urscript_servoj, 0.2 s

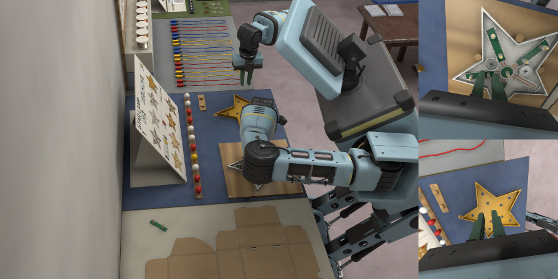R joints 136 80 -95 124 97 -95 -55, 404 -380 120, 1 0 -100, -99 -17 -1, 16. L joints 126 3 -99 106 -89 80 -74, 377 -62 34, -1 -1 -100, -7 100 -1, 16. Torso joints 323. Base. Camera 569 1186 1222, -1 -74 -67, -100 0 1
servoj([2.3806, 1.3928, -1.6575, 2.1692, 1.6860, -1.6626, -0.9591]) # right
rq_move(217) # right
servoj([2.1993, 0.0577, -1.7260, 1.8441, -1.5508, 1.4025, -1.2881]) # left
rq_move(218) # left
set_torso([0.323])
set_base([0.000, 0.000, 0.0000])

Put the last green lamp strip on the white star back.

servoj([2.2039, 0.0583, -1.7210, 1.8452, -1.5453, 1.4065, -1.2879]) # left
set_base([0.000, 0.000, 0.0001])
